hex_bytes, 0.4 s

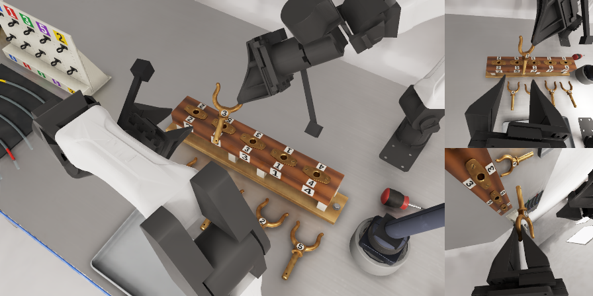R 31 568 504, -82 55 14, -45 -48 -76, 10. L -87 541 432, 52 62 58, 71 6 -70, 50. Camera 764, -2 82 57, 100 2 0

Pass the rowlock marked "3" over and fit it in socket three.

77587672C7AE80D2C5FFF80280D7F47F57E07F5555
